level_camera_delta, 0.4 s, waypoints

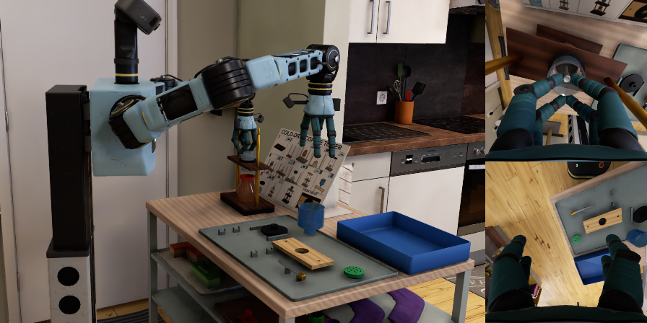R 194 296 1420, 0 100 0, -17 0 99, 112, tips 19 -66 131, 19 66 131, -19 66 131, -19 -66 131. L 18 462 2129, 0 100 0, 64 0 -77, 6, tips 19 12 130, 19 -11 130, -19 -6 128, -19 6 129. Base. Camera 1509, 1 23 97, 100 -3 0

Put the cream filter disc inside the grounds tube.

R500500500500500500500t500500500i500500500m500500500r500500500 L500500500500500500502t500502500i500498500m500498500r500502500 B500500500
